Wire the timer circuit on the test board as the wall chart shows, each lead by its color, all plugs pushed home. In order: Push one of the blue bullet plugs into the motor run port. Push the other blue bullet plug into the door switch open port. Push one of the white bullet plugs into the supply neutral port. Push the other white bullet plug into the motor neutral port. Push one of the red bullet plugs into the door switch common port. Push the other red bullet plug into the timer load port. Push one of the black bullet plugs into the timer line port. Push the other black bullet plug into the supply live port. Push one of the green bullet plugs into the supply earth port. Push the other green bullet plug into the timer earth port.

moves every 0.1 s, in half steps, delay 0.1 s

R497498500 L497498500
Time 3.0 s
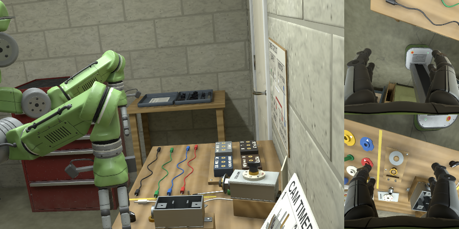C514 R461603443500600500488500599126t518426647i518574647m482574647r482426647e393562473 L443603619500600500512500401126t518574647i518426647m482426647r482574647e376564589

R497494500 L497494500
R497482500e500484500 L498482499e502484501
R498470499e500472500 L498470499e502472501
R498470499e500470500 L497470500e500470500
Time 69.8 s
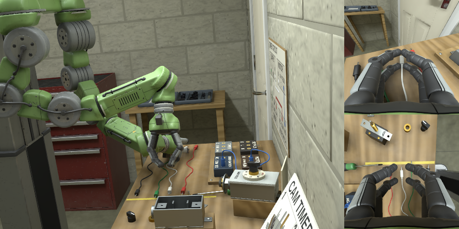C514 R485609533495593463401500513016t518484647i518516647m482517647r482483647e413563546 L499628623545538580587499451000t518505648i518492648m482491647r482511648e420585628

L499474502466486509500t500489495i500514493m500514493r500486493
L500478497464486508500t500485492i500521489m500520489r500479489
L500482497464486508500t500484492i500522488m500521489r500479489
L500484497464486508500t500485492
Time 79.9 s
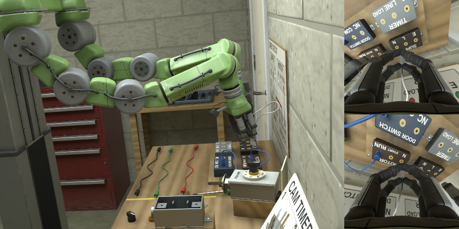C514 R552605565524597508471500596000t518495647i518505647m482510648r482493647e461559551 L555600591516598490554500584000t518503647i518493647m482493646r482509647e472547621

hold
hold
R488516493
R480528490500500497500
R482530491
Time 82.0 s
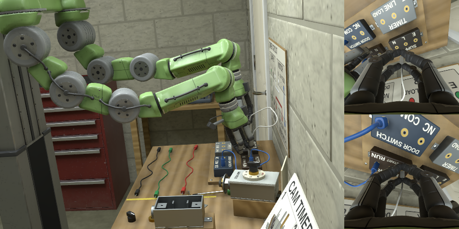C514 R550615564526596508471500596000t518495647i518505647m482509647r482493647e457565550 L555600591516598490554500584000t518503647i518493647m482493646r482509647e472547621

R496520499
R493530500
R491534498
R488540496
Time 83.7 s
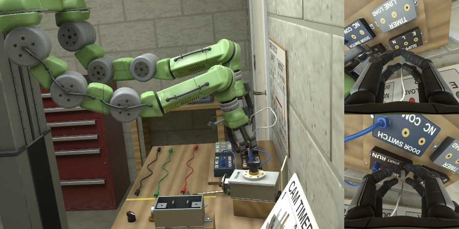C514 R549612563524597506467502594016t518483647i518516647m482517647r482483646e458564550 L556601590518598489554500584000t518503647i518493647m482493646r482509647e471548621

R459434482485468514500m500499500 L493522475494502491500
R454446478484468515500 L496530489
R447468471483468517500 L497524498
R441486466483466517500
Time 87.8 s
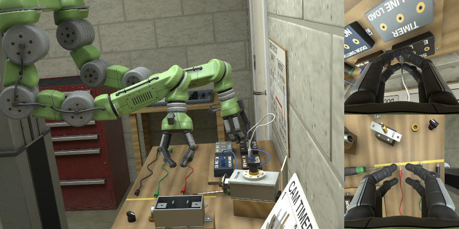C514 R495609531493593463402500519017t518483647i518516647m482516647r482483646e423563546 L552615588525596485554499584000t518503647i518493647m482493646r482509646e464560622

hold
hold
hold
hold
L493520502
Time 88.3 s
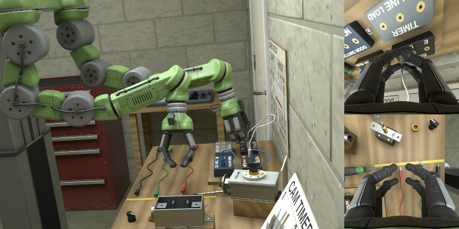C514 R495609531493593463402500519017t518483647i518516647m482516647r482483646e423563546 L552615588525596485555499584000t518503647i518493647m482493646r482509646e464560622

L493530502
L492540504500500503500
L489546504
hold
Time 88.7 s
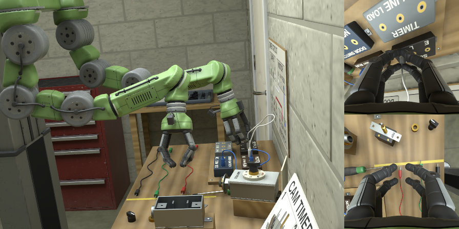C514 R494609531493593463402500519017t518483647i518516647m482516647r482483646e424563546 L552617588527595483554499584000t518503647i518493647m482493646r482509646e463561623

L489538504
hold
hold
L493520502t500488493i500519490m500517492r500482492
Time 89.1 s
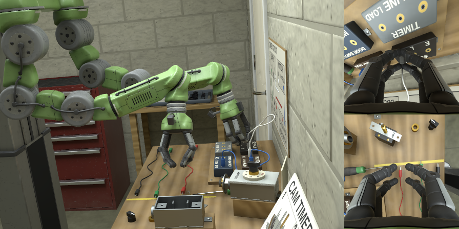C514 R494609531493593463402500519017t518483647i518516647m482516647r482483646e424563546 L552617588528595483554499584000t518503647i518493647m482493645r482509646e463562623

L497506500t500498497i500508495m500507497r500491497
L497502500t500509499i500496499m500495500r500503500
L497496500t500512500i500491500m500491501r500507501
L496490499m500490501r500508501
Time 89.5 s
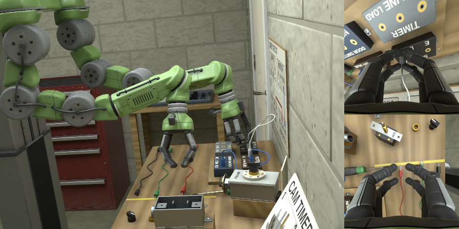C514 R495610531493593463402500519017t518483647i518516647m482516647r482483646e423563546 L553617588525596484554500584003t518510646i518491646m482490646r482511646e464560622

L493478502502502501500t500506501i500493501m500492501
L484456511506514502500m500497500r500502500
L475438521509528504500
L469438529512534507500m500501500
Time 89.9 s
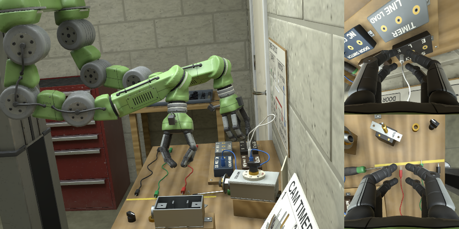C514 R495609531493593463402500519017t518483647i518516647m482516647r482483646e423563546 L550609590522597486562498578016t518516647i518484647m482483646r482517647e463558623

R499500502497500500500 L466450532514534505500
R501508506485500504500 L464466538514536505500
R501516508471500506500 L462482544514536508500
R502520511464500505500 L460494547514536508500
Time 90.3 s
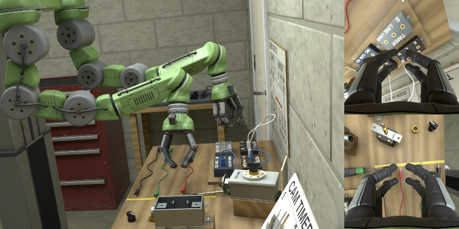C514 R495611531490588454402499519017t518483647i518516647m482516647r482483646e425563548 L543601598515598490580494559016t518516647i518484647m482484646r482516646e461556625

R502520514462500507500 L460500547514534505500
R502522514462500507500 L459504549514534505500
R502522511462500507500 L459508549512534507500
R502522511462500507500 L457510548514536508500
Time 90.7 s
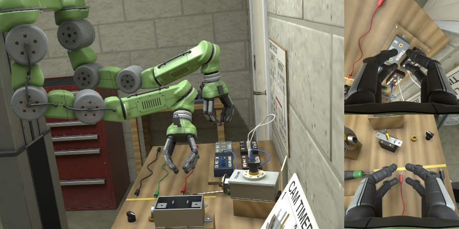C514 R496615533486572432402499520017t518483647i518516647m482516647r482483646e431564554 L534602608510599496593492537016t518516647i518484647m482484646r482516646e455559629

R502524511462498507500 L457512548515536506500
R502526511464498505500 L460512547514534505500
R502528511464500505500 L460512547514534505500
R503530512464500505500 L458512546512534507500
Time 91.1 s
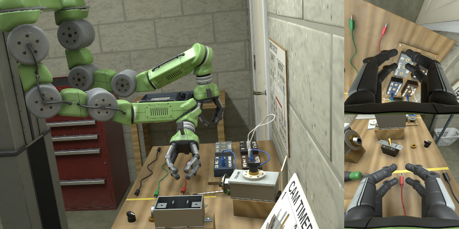C514 R497620535483549415402500520017t518483647i518516647m482516647r482483646e439565561 L526605618506600504599493511016t518516647i518484647m482484646r482516646e449563632

R503530510465500507500e554512538 L457512545512534507500e487506508
R501520506479500505500 L458512546514534505500
L457512545514534505500
L460508537514532505500
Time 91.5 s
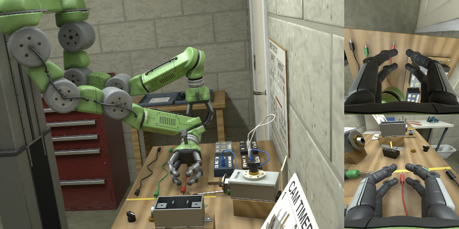C514 R498624537481534408402500520017t518483647i518516647m482516647r482483646e447566566 L518607629505599512599497486016t518516647i518484647m482484646r482516646e441567635

L465508531512526504500
L479504519508516503500
L492502507
R498500499
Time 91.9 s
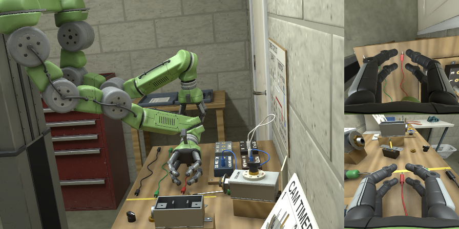C514 R497624536481534408402500520017t518483647i518516647m482516647r482483646e447566566 L513609633504599517596500473016t518516647i518484647m482484646r482516646e437569636

hold
hold
hold
hold
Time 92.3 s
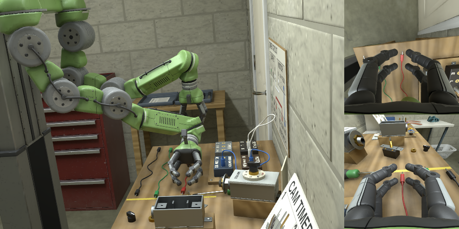C514 R497624536481534408402500520017t518483647i518516647m482516647r482483646e447566566 L513609633504599517596501473016t518516647i518484647m482484646r482516646e438569636

R496498499
L500500497
R497498498 Le503508500
hold
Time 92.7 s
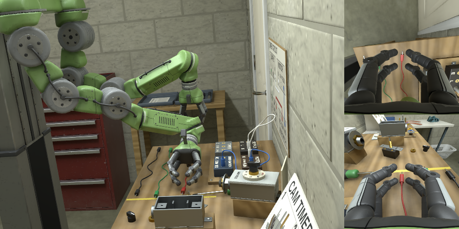C514 R497624536481534408402500520017t518483647i518516647m482516647r482483646e446566566 L513609633504599517596501473016t518516647i518484647m482484646r482516646e438569635

hold
R497510498
R497522498498502499500
R497522498
